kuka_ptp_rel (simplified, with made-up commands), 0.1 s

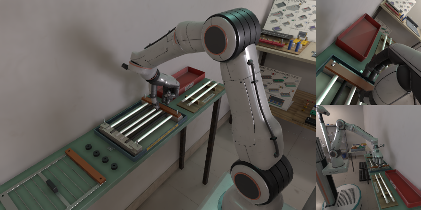R joints 12 20 105 -63 67 87, 583 -242 923, -1 1 -100, -3 -100 -1, 36, tips 21 37 176, 34 95 178, 9 95 178, -14 57 94, -30 55 84. Torso joints 477. Base. Camera 2 470 1570, 53 -62 -58, -77 -64 -2

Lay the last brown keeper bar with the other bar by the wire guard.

PTP_REL {A1 -0.01, A2 0.23, A3 0.07, A4 -0.06, A5 -0.25, A6 0.34}
GRIP(36.4)
